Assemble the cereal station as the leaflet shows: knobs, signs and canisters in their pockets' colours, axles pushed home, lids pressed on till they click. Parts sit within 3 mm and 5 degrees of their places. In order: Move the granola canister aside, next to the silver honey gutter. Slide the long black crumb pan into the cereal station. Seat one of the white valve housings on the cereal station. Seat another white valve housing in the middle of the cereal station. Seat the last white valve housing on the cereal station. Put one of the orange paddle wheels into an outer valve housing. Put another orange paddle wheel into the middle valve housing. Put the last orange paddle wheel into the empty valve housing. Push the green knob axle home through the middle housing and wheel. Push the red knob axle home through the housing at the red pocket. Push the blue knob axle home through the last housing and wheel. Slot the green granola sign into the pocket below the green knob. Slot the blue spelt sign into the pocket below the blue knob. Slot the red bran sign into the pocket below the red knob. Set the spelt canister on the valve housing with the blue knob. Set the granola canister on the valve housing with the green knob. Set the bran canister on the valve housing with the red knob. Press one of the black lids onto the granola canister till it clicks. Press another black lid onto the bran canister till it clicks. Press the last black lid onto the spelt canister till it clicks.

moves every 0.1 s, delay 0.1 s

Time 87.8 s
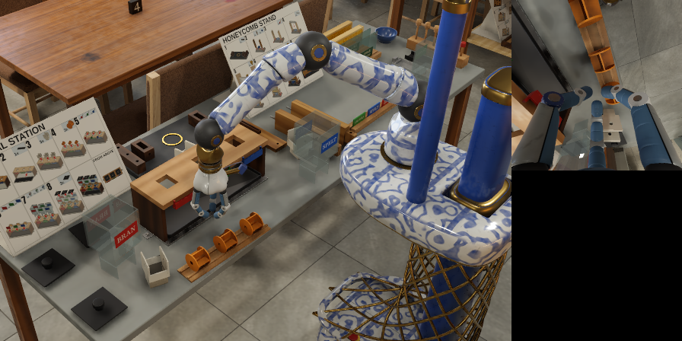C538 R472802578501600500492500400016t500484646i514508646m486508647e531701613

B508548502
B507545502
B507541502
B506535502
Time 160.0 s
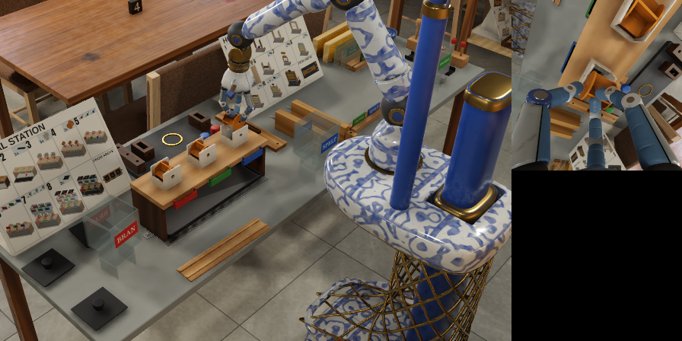C538 R489775660493600500425494566015t500469647i508502645m493501645e558669636

R500506500
R501506500
R501505500
R500505500
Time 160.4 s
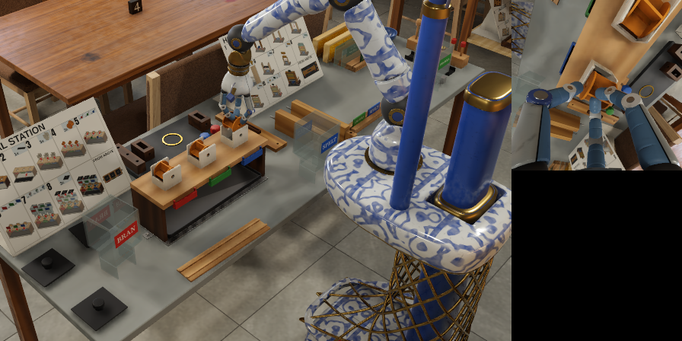C538 R489778660493600501425494566015t500469647i508502645m493501645e557670637

R500505500
R500505500
R500505500
R500505500
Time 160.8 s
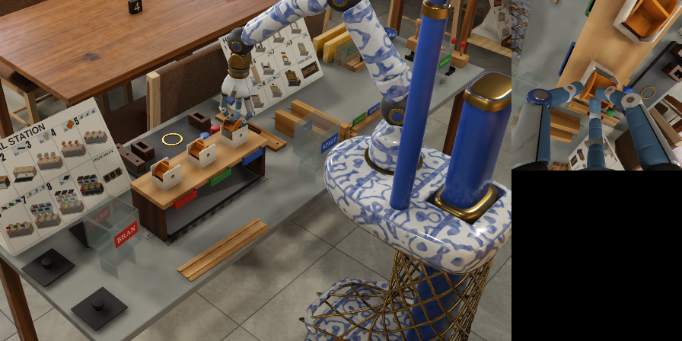C538 R489780660493600501425494566015t500469647i508502645m493501645e556671637

R500505500
R500505500
R500506500
R500506500
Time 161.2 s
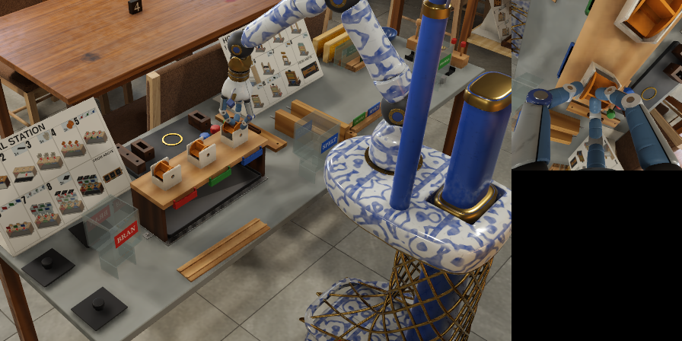C538 R489782660493600501425494566015t500469647i508502645m493501645e555671638

R500505500
R500505500
R500505500
hold
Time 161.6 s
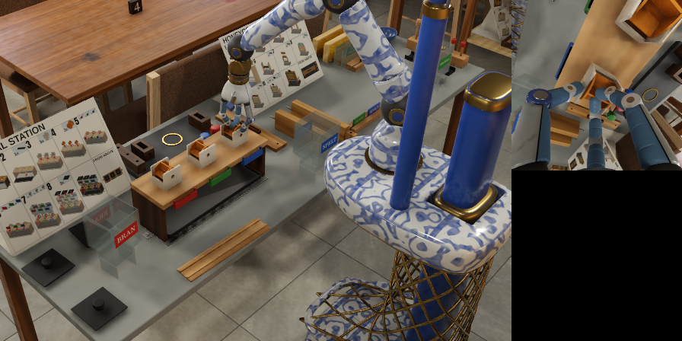C538 R489785660493600501425494566015t500469647i508502645m493501645e554672638

hold
hold
Ri495499498m505499498
Ri499500500m501500500
